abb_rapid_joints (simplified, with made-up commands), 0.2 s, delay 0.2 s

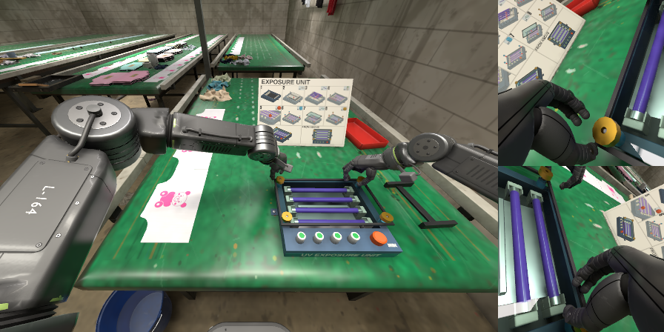R joints 86 77 -86 99 105 -56 -28, 511 -346 71, 0 0 -100, 71 71 0, 24, tips 13 22 103, 20 58 105, 5 58 104, -8 34 54, -18 33 49. L joints 106 10 -112 90 74 -47 57, 542 -95 70, 0 0 -100, -82 57 0, 28, tips 10 -20 104, 20 -61 105, 5 -61 105, -8 -34 55, -18 -33 50. Torso joints 597. Base. Head 0 42. Camera 138 -1 474, 74 0 -67, 0 -100 0
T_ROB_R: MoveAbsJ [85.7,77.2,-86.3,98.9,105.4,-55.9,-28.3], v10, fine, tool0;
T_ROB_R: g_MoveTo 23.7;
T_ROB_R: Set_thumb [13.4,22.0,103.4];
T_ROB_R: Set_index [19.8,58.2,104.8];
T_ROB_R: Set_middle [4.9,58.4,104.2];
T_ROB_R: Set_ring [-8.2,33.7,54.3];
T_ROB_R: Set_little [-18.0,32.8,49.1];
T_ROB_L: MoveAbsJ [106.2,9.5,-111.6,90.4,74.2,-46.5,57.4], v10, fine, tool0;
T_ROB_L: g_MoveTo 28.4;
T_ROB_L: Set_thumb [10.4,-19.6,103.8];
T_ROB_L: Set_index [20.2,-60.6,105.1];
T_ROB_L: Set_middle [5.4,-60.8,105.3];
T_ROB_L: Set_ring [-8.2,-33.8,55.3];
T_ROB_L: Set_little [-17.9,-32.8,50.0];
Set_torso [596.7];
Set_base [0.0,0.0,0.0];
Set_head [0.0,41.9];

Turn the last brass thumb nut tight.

T_ROB_R: MoveAbsJ [85.7,77.5,-86.2,98.9,105.7,-56.0,-28.8], v10, fine, tool0;
T_ROB_R: g_MoveTo 29.3;
T_ROB_R: Set_thumb [12.3,18.1,104.4];
T_ROB_R: Set_index [19.2,60.4,105.1];
T_ROB_R: Set_middle [4.9,60.4,105.2];
T_ROB_R: Set_ring [-8.2,33.6,56.2];
T_ROB_R: Set_little [-18.1,32.8,50.1];
T_ROB_L: MoveAbsJ [106.4,9.9,-111.7,91.2,73.8,-46.7,58.0], v20, fine, tool0;
T_ROB_L: g_MoveTo 29.6;
T_ROB_L: Set_thumb [12.6,-18.1,104.4];
T_ROB_L: Set_index [19.8,-60.0,105.6];
T_ROB_L: Set_middle [5.5,-61.0,105.2];
T_ROB_L: Set_ring [-8.3,-34.0,55.2];
T_ROB_L: Set_little [-17.7,-32.8,50.1];
Set_head [-0.1,41.9];
